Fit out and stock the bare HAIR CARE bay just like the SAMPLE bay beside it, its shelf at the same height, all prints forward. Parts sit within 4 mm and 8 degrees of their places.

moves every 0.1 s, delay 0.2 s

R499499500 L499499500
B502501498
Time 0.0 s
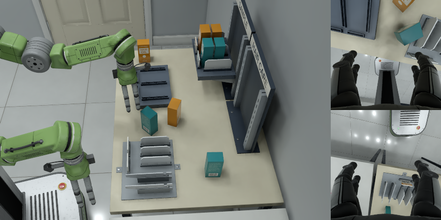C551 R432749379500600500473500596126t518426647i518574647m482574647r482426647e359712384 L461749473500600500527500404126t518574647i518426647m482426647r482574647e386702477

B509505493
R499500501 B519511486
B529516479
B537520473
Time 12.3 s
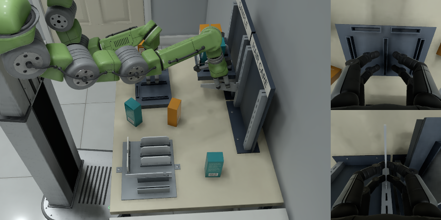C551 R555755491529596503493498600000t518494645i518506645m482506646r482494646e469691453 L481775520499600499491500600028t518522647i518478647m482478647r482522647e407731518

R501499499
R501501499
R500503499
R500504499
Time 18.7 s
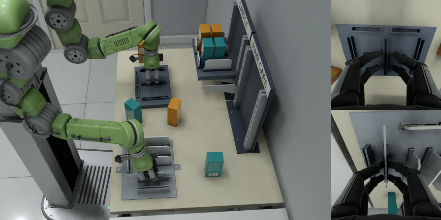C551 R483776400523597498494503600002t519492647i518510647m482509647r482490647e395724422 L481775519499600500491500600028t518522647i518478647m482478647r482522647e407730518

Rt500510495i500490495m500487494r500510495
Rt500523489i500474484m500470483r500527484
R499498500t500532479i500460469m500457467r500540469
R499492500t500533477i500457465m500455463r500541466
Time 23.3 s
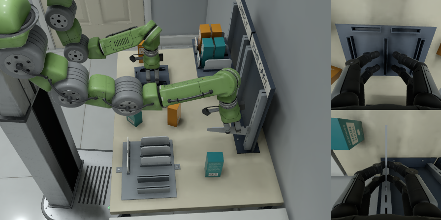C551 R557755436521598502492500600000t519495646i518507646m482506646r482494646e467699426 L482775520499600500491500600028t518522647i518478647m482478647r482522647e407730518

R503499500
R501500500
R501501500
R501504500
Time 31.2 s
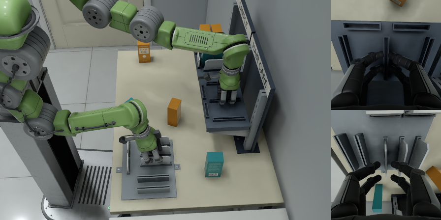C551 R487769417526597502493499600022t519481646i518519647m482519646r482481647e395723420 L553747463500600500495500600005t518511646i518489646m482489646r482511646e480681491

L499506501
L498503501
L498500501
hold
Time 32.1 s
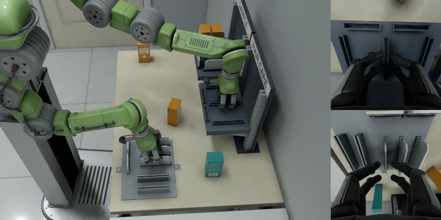C551 R487769417526597502493499600022t519481646i518519647m482519646r482481647e395723420 L553751463500600500495500600005t518511646i518489646m482490646r482511646e481682491

R498519501t500504500 L498498501t500501500i500499500m500500501r500500501
R499515501t500504500i500494500m500496500r500505500 Lt500501500m500499500r500501500
R499509501t500504500i500494500m500496500r500505500 Lt500501499i500499499m500499499r500501499
Rt500504500i500494499m500496500r500505500 Lt500502499i500499499m500499499r500501499
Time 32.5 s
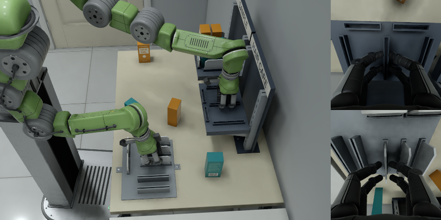C551 R487775417526597501494500600012t519485646i518513647m482515646r482486647e394724420 L553751463500600500495500600010t518513646i518487647m482487647r482513647e481682491

Rt500504500i500494499m500496500r500505500 Lt500505499i500494499m500494499r500505499
Rt500504500i500494500m500496500r500505500 L498498501t500512500i500487500m500487500r500513500
Rt500504500m500496500r500505500 L498492501t500516501i500483500m500483500r500517500
Rt499500500i500501500m500496500r500501500 L497485501500498500500t500518501i500482501m500481501r500519501
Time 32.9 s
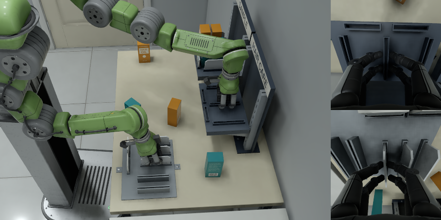C551 R487776417526597501494500600002t519490646i518508647m482511646r482491647e394724420 L553751463500600500495500600021t518519646i518482646m482482646r482518646e481682491

Rt500499500m500495500r500500499 L491478503500490500500i500487500
R499498500t500507497i500487494m500491496r500511495 L482475506500480500500m500492500
R499493500t500520490i500469483m500474485r500529483 L470475511500471500500
R500485501500500500500t500530481i500457469m500462471r500543469 L460477517500465500500t500501500
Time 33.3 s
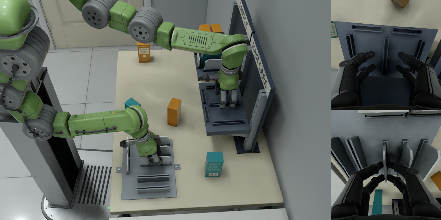C551 R487776417526597501494500600003t518490647i518509647m482508647r482491647e394724420 L551744464500600500486500599054t518535647i518465646m482465647r482535647e480682492

R503474505t500532478i500456464m500459467r500545464 L455482525500463501500
R508465509r500544465 L456486530500463501500
R517460517t500531479 L459491536500462501500
R524460524e520498499 L463495540500462502500e466507523
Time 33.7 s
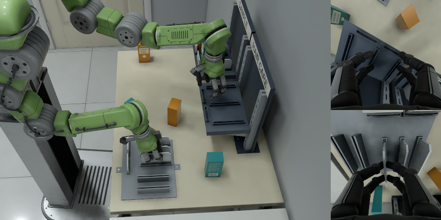C551 R489767418526597501494500600000t518493646i518506646m482506645r482494646e397723420 L533735473501600499437501577058t518537647i518463646m482463646r482536647e463693499

R529461529 L467499544500462502500
R530463531 L470501546501463502500
R530466533 L472505549501463501500
R530467535 L475505551501462501500
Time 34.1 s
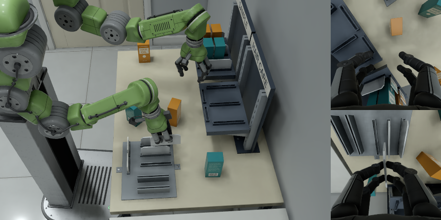C551 R500751429526597501494500600000t518493646i518506646m482506645r482494646e412720421 L520734489501600499406501535058t518537647i518463646m482463646r482536647e449697509

R530468536 L476506552500462501500
R530470536 L478508553500463501500
R531472537 L479510554500463501500
R531474538 L480511555501463501500
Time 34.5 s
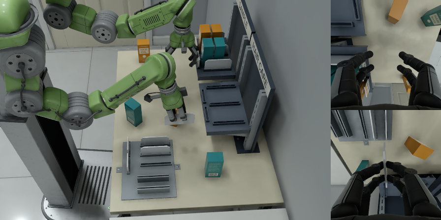C551 R512739444525597501494501600000t518493646i518506646m482506645r482494646e430713426 L510737510501600499401501484058t518537647i518463646m482463646r482536647e438702516

R532478539 L480512554501464501500
R533481540 L479513554501465501500
R535487540 L478513553501466501500
R536493540 L477514552501467501500
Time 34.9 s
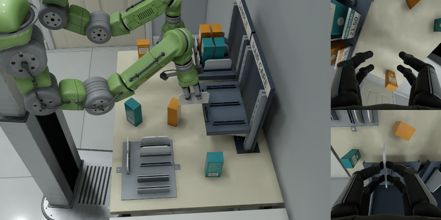C551 R526730460525597501495501600000t518493646i518506646m482506645r482494646e446704435 L502741532501600499422500437058t518537647i518463646m482463646r482536647e431707521

R537502538 L474515550501468500500
R538509537 L471516547501469500500
R536515533 L466516543501471500500
R531516528 L461517537500473501500
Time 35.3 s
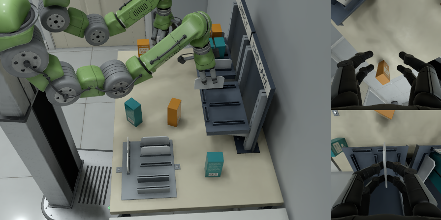C551 R541730476525597500495501600000t518493646i518506646m482506645r482494646e460696445 L492748553501600499458500409058t518537647i518463646m482463646r482536647e426713524

R522514519 L457516528500475501500
R513509511 L457514519501479501500
R505505504 L465510509501485500500
L476506502501491500500
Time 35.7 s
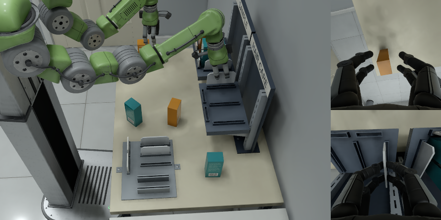C551 R551735485525597500495501600000t518493646i518506646m482506645r482494646e467690450 L478754565501600499489499401058t518537647i518463646m482463646r482536647e420718524

L489502500501495501500
Le494480495
L500500500
L499500500500501500500
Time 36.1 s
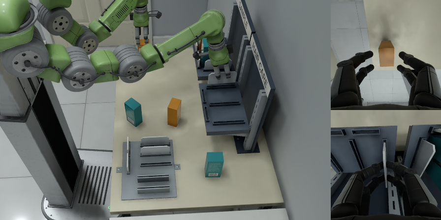C551 R552736486526597501494500600000t518493646i518506646m482506645r482494646e468689451 L470756566500600500501500400058t518537647i518463646m482463646r482536647e414721520

hold
R498499499
L499499498
hold
